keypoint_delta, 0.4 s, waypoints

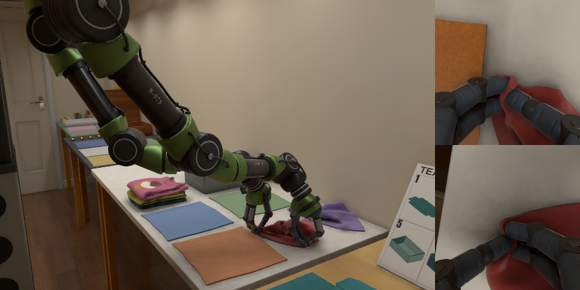R 256 521 1013, 4 100 5, -82 0 57, 0, tips 0 -5 140, 12 7 143, -12 8 145. L 122 521 1112, 0 100 0, 85 0 53, 0, tips 0 7 141, 12 -8 144, -12 -8 144. Base. Camera 538, -1 21 98, 100 3 0

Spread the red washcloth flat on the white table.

R494473492508498506508499506t500520488i500483491m500480490 L501472506508499505508501505t500478486i500519490m500518490 B500500500
